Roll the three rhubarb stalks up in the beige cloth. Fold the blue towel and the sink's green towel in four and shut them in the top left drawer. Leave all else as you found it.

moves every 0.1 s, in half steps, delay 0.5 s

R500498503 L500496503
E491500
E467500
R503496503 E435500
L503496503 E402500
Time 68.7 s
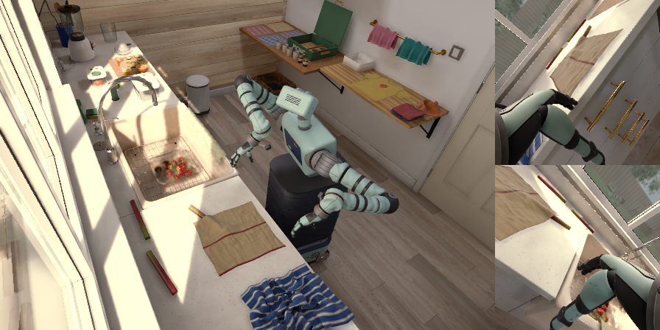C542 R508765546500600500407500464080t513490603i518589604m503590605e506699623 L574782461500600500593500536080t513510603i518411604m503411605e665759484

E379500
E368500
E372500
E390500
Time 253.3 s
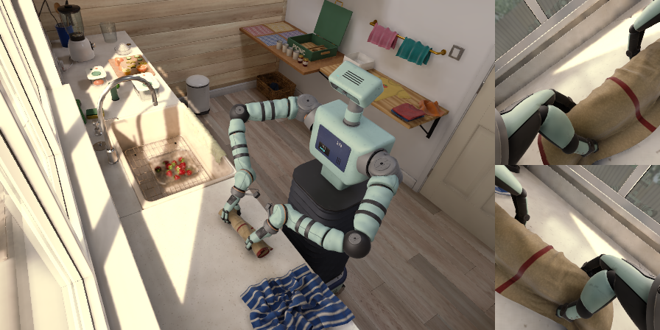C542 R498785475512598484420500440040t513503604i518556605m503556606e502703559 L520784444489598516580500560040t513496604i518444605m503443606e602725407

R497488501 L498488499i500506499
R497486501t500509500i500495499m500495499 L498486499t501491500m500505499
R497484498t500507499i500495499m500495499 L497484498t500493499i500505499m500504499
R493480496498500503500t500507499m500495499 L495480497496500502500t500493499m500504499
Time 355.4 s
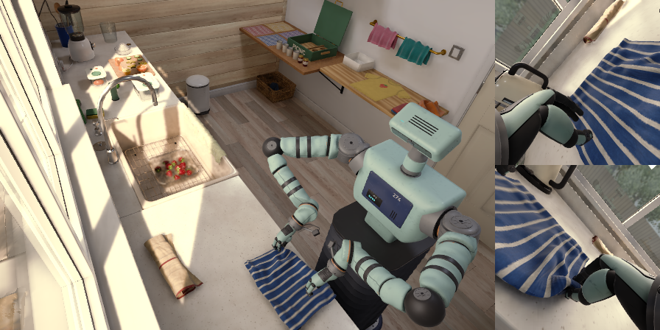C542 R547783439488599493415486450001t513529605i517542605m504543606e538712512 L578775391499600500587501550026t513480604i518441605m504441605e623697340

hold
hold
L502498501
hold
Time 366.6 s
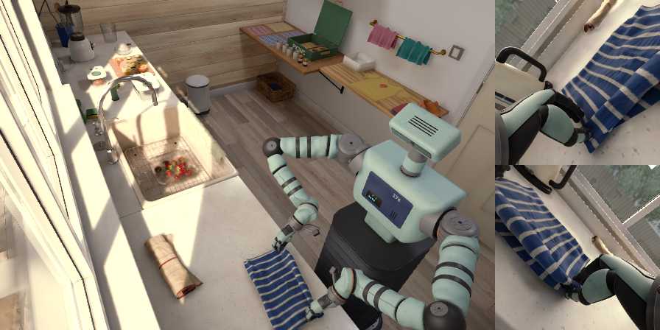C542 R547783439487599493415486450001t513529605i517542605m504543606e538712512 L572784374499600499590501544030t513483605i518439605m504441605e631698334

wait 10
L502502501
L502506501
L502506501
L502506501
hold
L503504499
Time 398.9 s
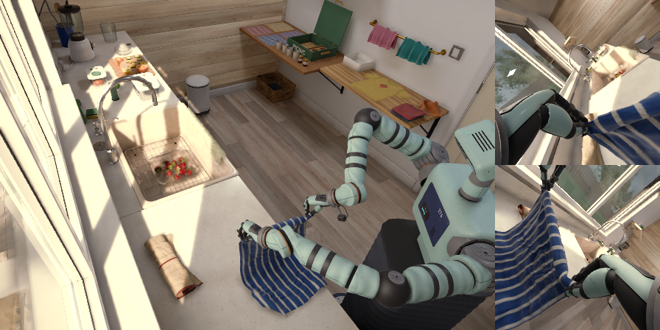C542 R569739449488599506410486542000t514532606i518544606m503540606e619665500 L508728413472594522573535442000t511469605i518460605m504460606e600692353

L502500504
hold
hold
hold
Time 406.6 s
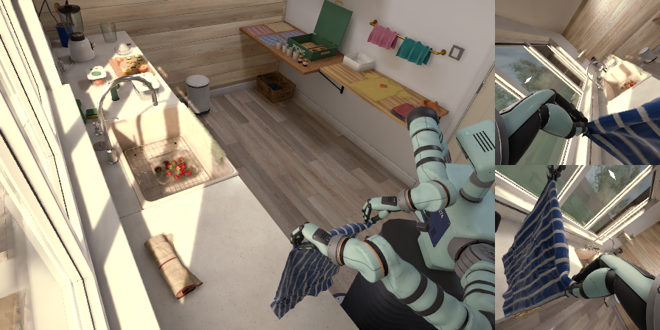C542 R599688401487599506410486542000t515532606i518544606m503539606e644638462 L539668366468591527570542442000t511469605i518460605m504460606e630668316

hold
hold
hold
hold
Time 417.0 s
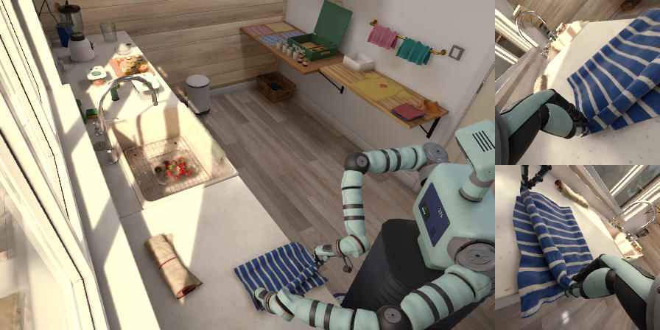C542 R584782422500600500411500545000t514532606i518544606m503539606e612698474 L527783380500600500566500425000t511468605i518460605m504460606e607717339

R504498498t498476498i500524499m501524500 L506498497t502516500i500477501
L506496497t501516500i500480498m501485500
Rt500491500i500508499m500509500 Lt500507500i500485497m501493500
R504496500m500504500 L506496499
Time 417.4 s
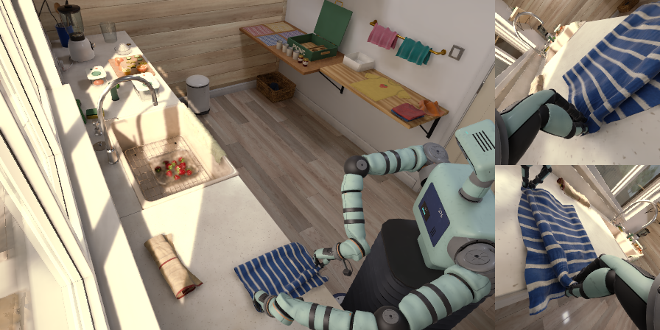C542 R585784421500600500411500545000t515533606i517545606m503540605e612699473 L527785379500600500565500424000t511469605i518460605m502460605e607718340

L506496497i500499500m500499500
L506496497i500503501
R504498500 L508496499i500505502
L508496499
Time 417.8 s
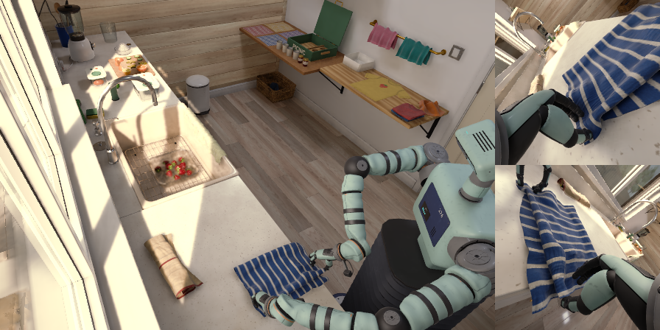C542 R585784420500600500411500545042t513512604i518568605m504565605e612699472 L528785379500600500565500424032t513483605i518438605m503439605e607718339

L506496499i500502500
R502496500 L506496499
L506496499
R504496502 L506496499
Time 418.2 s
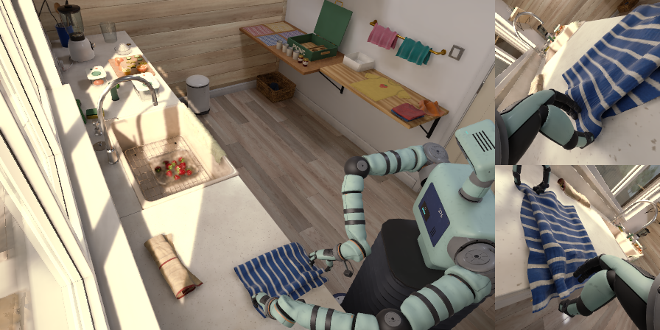C542 R585784420500600500411500545045t513510605i518568605m504568605e612699472 L528785378500600500565500424035t513484604i518435605m504437605e608718338

L504496500
L504496500
R502498500 L506496499
hold
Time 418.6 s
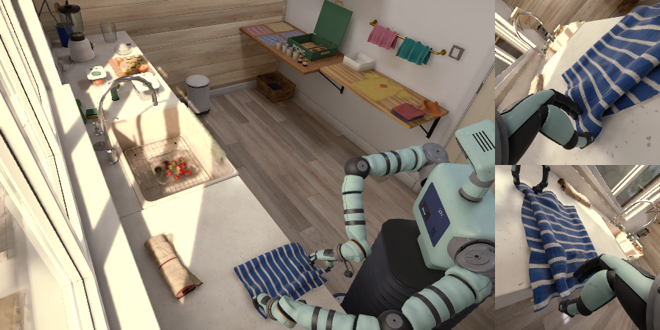C542 R585784420500600500411500545045t513510605i518568605m504568605e612699472 L529785377500600500565500424034t513484604i518438605m504437605e608718337

hold
hold
hold
hold
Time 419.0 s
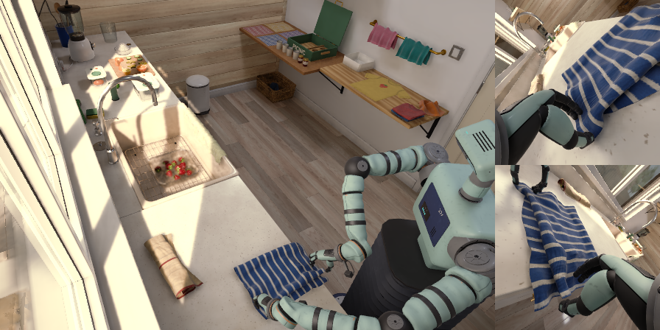C542 R585784420500600500411500545045t513510605i518568605m504568605e612699471 L529785377500600500565500424034t513484604i518438605m504437605e609718336

R502496504
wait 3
R502484502 L504484502
R504472504 L506470501500496500500
R504464504500498500500 L508460501500494500500e500468486
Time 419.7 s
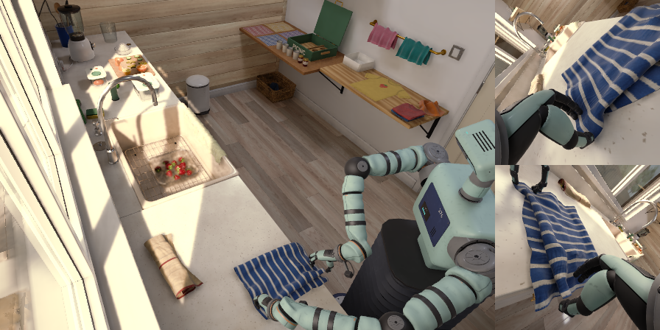C542 R585784420500600500411500545045t513510605i518568605m504568605e612699472 L530785377500600500565500424034t513484604i518438605m504437605e609717336

R504460502500496500500 L508456501500494500500
R504458504500496502500 L508456501500494500500
R505460506500496502500t500498500i500502500m500502500 L510456501500492500500t500503500i500497500m500497500
R506458513500494502500 L516458498500490502500t500508500i500492500m500492500
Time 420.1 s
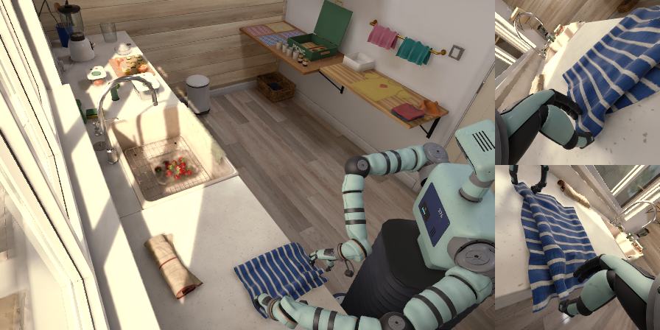C542 R586781420500600500411500545045t513510605i518568605m504568605e612697472 L530783377500600500566500424034t513484604i518438605m504437605e609715334

R507458527500492502500m500502500 L522458496500486502500
R508454549503490506500 L531458490502482504500
R508454568503488510500 L541458487503478506500
R507454582503486512500 L551458484503474506500
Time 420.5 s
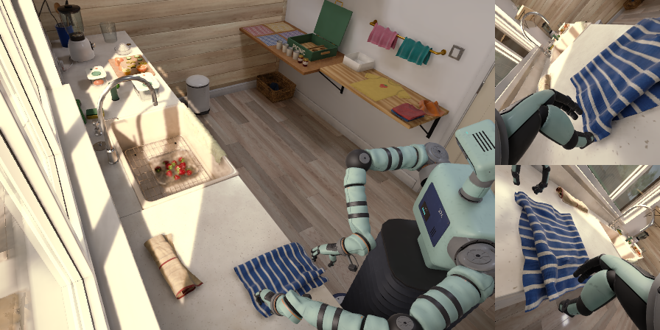C542 R586772420499600500409499542045t513510605i518569605m504568605e612690474 L531774376500600500569500428035t513484604i518437605m504437605e610708330

R506452592504484514500 L556458482505472507500
R507454598506484513500 L558460481507472507500
R507456600506484513500 L556462482507472507500
R507460596506484513500 L552466480505472507500
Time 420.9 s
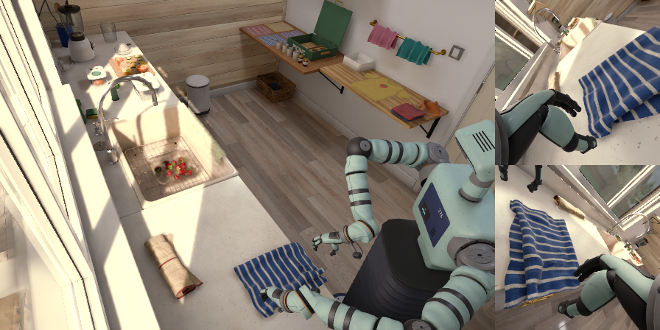C542 R587763430495600501406495535049t513509605i518570605m504570605e612681485 L537765374496600501579504438049t513492604i518430605m504430605e615697322

R506462588506486513500 L548466482505474507500
R505466576503488512500 L543472485505478506500
R505474560503490508500 L535476488502482504500
R504484534502496504500 L520486496502490502500
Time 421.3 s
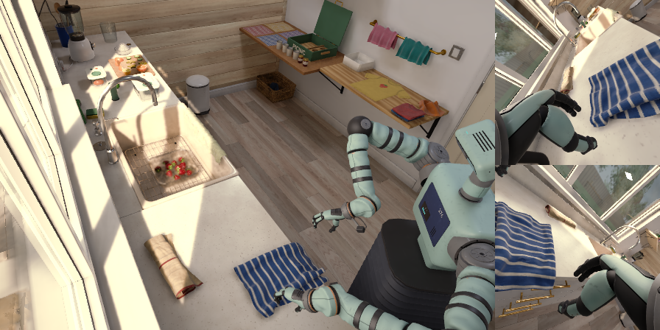C542 R588753451484599502404484522049t513509605i518570605m504570605e618673507 L549757369489599504589511457050t513492604i518430605m504430605e626689312

R501494512 L506494499
L500498500500500500500
L500498500
hold
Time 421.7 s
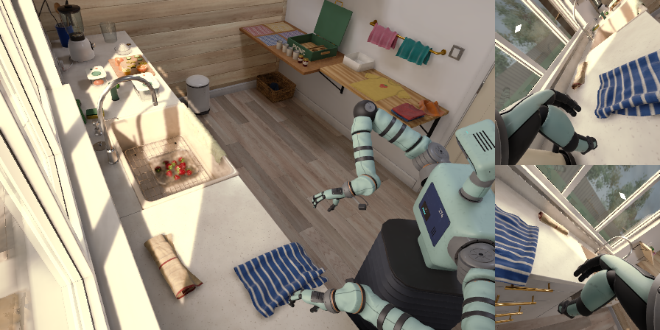C542 R588746468475597503404475512049t513509605i518570605m504570605e628670527 L558751366483599504595517473050t513492604i518430605m504430605e635686306

R504496502500500502500 L504496502 B500500501
B502496507
B506489518
B510481531
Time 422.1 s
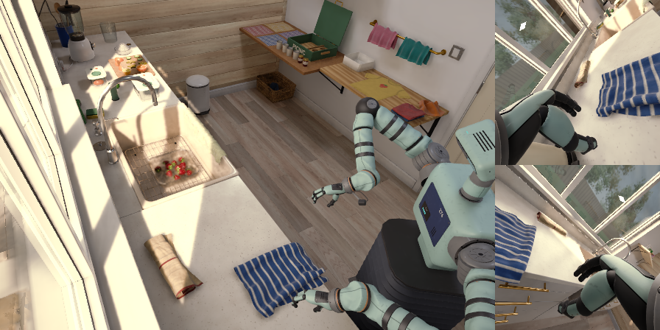C542 R588746469475597503404475512049t513509605i518570605m504570605e629670528 L558751365483598505595517475050t513492604i518430605m504430605e636686306

B514473543
B517467553
B520463562
B522460568
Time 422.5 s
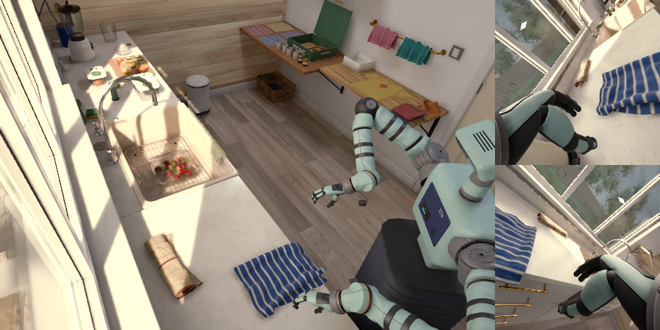C542 R587745468474596503404474509049t513509605i518570605m504570605e625670529 L560751363483598505596518477050t513492604i518430605m504430605e638686307

B524457572
B525456573
B525457573
B523459569
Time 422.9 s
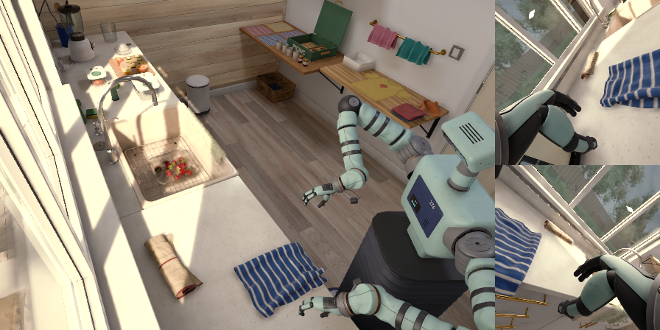C542 R575746466474597498404474494049t513509605i518570605m504570605e604670532 L565750359483598501598517492050t513492604i518430605m504430605e651686315

B520463562
B518467555
B515473545
B511480534
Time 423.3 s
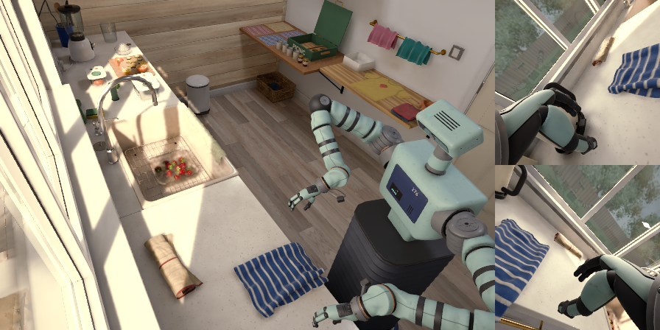C542 R560746459475597493407474473049t513509605i518570605m504570605e573670529 L574751352483598498597517515050t513492604i518430605m504430605e668686329

B506487521
B502495509
hold
hold
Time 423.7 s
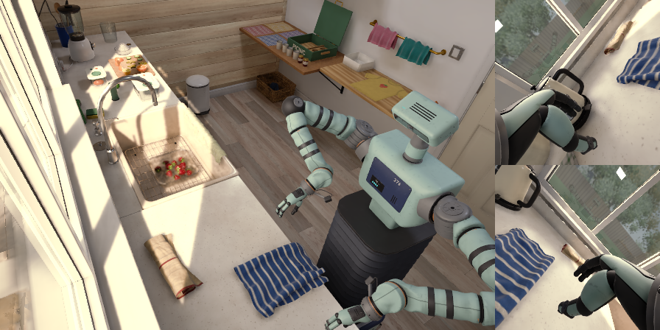C542 R549746452477597488413474457049t513509605i518570605m504570605e551670523 L581750349484598494593517531050t513492604i518430605m504430605e679686342

hold
hold
hold
hold
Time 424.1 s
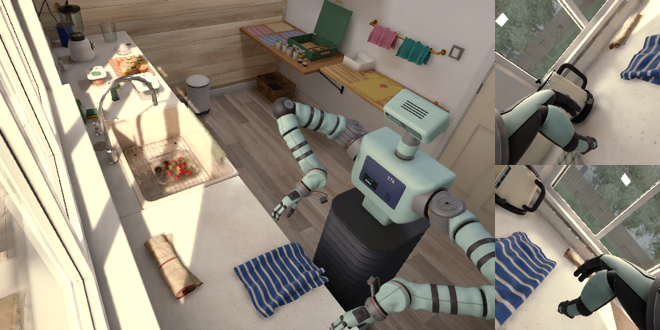C542 R547746450477597487415474454049t513509605i518570605m504570605e546670521 L584750348484598494592517535050t513492604i518430605m504430605e682686345

hold
hold
hold
R505510503500496500500t500497500i500503500m500503500 L502506524499502502500t500502500i500497500m500498500
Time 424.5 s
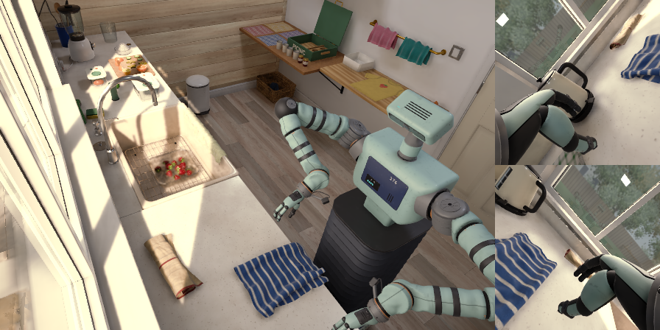C542 R548746449477597488415474454049t513509605i518570605m504570605e546670521 L584751348484598494592517535050t513492604i518430605m504430605e681686345

R509522505500494500500t500492500i500508500m500508500 L501514551t500508500i500492500m500492500
R510530506500492500500 L501520567498504503500t500507500
R510534506499490502500 L502524574498504503500
R513536505497488501500 L503526577500504504500
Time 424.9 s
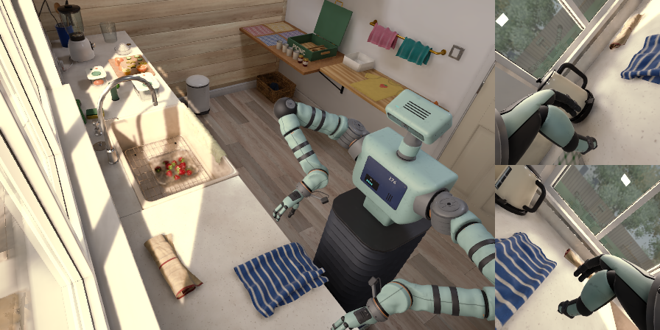C542 R548746449477597488415474454049t513509605i518570605m504570605e546670521 L584751348484598494592517535050t513492604i518430605m504430605e682686345

R515536506498488499500 L503526580499504506500
R517538507500488500500e494530494 L507526582499506506500
R518536505499488502500 L507528582499506506500
R519534506499490502500 L507528577499504506500e460548503
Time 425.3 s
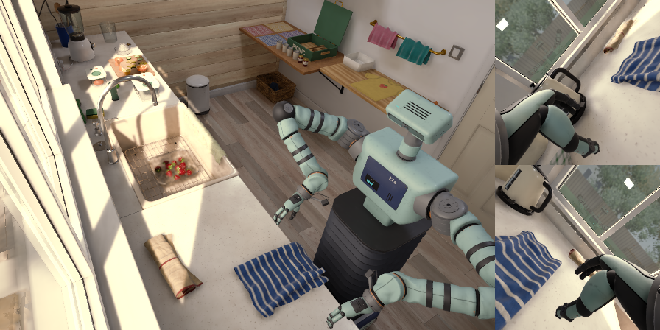C542 R549752450477596486418473449063t513502605i518578605m503577605e544676521 L584755361481598493593520532063t513498605i518423605m503422605e678691344

R521532507499490502500 L511526575498504508500e459550507
R526530507496490503500 L515526572497506510500
R530526508493490505500e495554504 L518524570495506513500
R537524507489488512500e496576511 L522522572495506518500
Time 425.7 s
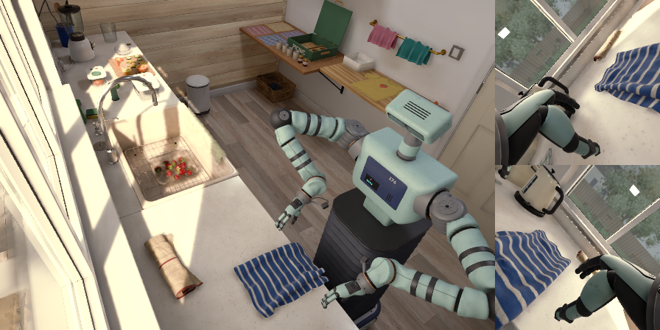C542 R553761451478596484424473441064t513501605i518578605m503578605e542683520 L585762379476597493593525528064t513499604i518422605m504422605e672700343

R543522508484488516500e501596519 L524524571495506520500
R545522509480490519500e505602524 L525524567496506523500
R545524509480490519500e514602524 L525524562495506525500
R541524509480492519500e522598526 L522524551494504527500
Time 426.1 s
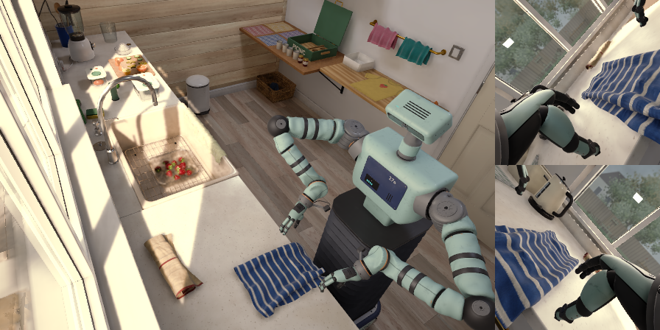C542 R558768452477595479429469437064t513501605i518578605m503578605e541693520 L587768394469595491591533524064t513499604i518422605m504422605e664713345

R535526508478496520500e525590525 L519526540494502527500
R528530507478498520500e529582521 L516528532494500527500
R521532507480500519500e533574523 L514532524494500527500
R519534506480500519500e536570522 L513532518494500527500
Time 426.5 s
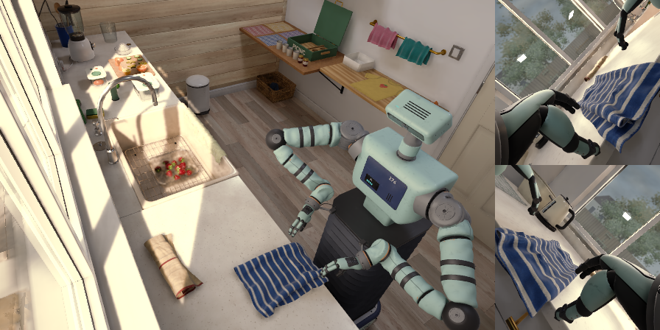C542 R567774453467588465440452436064t513501605i518578605m503578605e543715524 L592774409452587490585549519065t513499604i518422605m504422605e663732351

R518534505478500520500e538564521 L513532514493500528500
R515530506480498516500e536552518 L511528513495500525500
R511524504483498514500 L508522511495502520500
R508512502 L504512505
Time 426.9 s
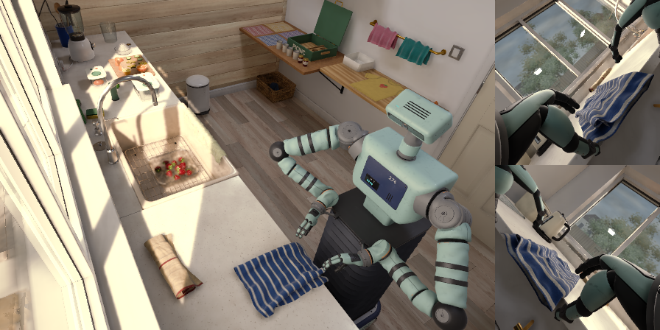C542 R573780454456576452449434444064t513501605i518578605m503578605e550734529 L595780416436575486574566516065t513499604i518422605m504422605e666744358

hold
R502498501500500500500 L502498501500500500500
L502498501
R500498500t500497500i500502500m500503500 Lt500503500i500498500m500498500
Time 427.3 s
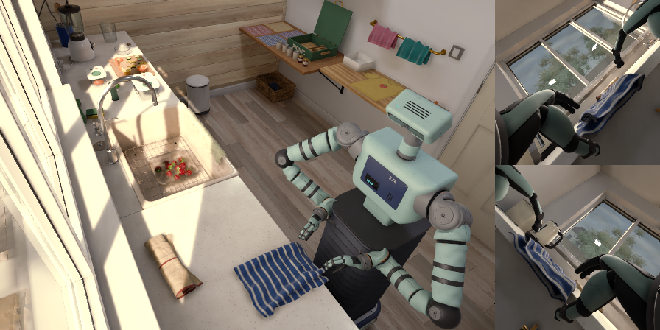C542 R576787454447561441459421455064t513501605i518578605m503578605e557745533 L597786419422561484560579513065t513499604i518422605m504422605e668752363

R497500498499500502500 L498500499499500502500i500497500
R496504495495500504500t500497500i500503500m500503500 L492504498499500506500i500498500
R494508494495500504500t500497500i500504500m500503500 L489506499499500506500t500503500i500496500m500496500
R494508494495500504500t500497500m500503500 L491506500499500506500i500498500m500497500
